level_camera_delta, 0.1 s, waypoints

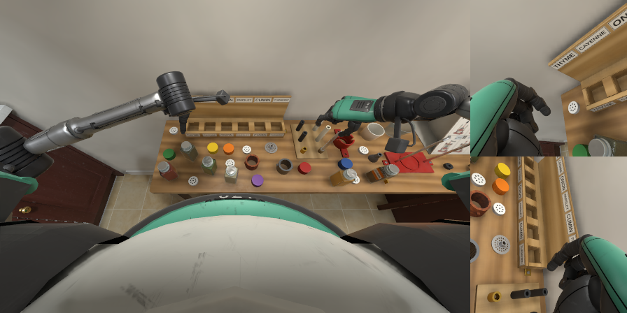R 302 406 299, 12 98 19, -84 0 54, 38, tips 15 11 124, 15 84 125, 6 44 74, -10 40 66, -22 39 60. L -175 401 326, -25 97 -5, 31 3 -95, 39, tips 15 -8 124, 15 -82 126, 6 -44 74, -10 -40 67, -21 -39 60. Base. Head 0 63. Camera 1435, 0 90 44, 100 0 0

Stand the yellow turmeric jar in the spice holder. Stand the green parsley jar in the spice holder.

R518513484501476500488t500505500i500492500m500500500r500500500l500500500 L512513489499476500477t501489499i501513498m500500500r500499499l500499499 B500500499 E499496
